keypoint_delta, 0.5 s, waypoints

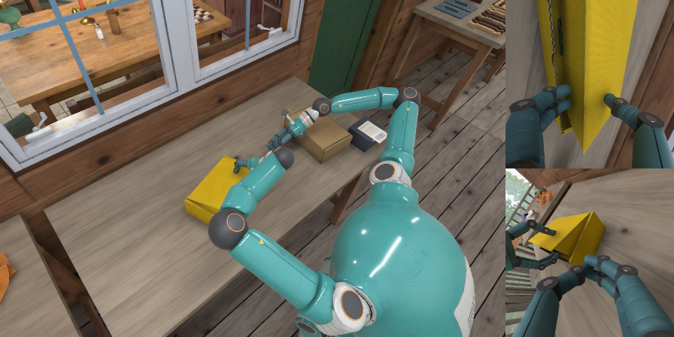R 110 881 799, -75 55 -36, 0 55 83, 0, tips 0 -3 143, 12 0 145, -12 0 145. L 0 892 661, -50 81 30, -69 -58 43, 47, tips 0 29 145, 12 -35 146, -12 -35 146. Base. Camera 1006, 3 79 62, 100 -4 0

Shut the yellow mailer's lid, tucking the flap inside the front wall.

R500500500t500496501i500502501m500503501 L485492509548546471538507478t500496500i500501500m500501500 B500500500
